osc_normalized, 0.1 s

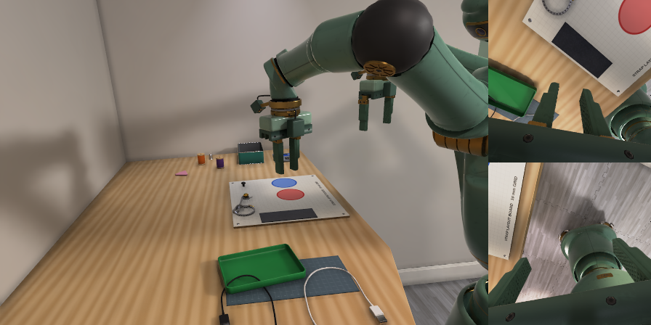R 404 80 196, 0 0 -100, 0 -100 0, 110. L 410 430 152, -1 0 -100, -14 -99 0, 29. Camera -89 924 396, 76 -57 -31, -61 -79 -6

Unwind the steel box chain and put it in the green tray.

[0.000, 0.000, 0.000, 0.000, 0.000, 0.000, -1.00, 0.113, 0.012, -0.054, -0.003, -0.008, -0.089, 0.60]
